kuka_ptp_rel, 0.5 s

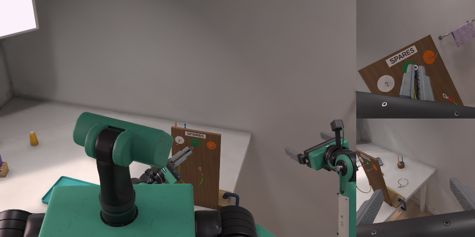R joints -4 47 61 131 -91 84 -17, 416 -498 1165, 89 33 -32, 39 -91 15, 110. L joints 14 -7 -36 110 -148 25 -61, 561 -158 1029, 62 -75 22, -52 -61 -60, 5. Torso joints 604. Base. Camera -699 -132 2008, 83 0 -56, -1 -100 -2

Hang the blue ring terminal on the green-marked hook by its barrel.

L: PTP_REL {A1 2.39, A2 2.70, A3 -1.82, A4 -1.81, A5 4.00, A6 -4.16, A7 -0.75}
L: GRIP(0.0)
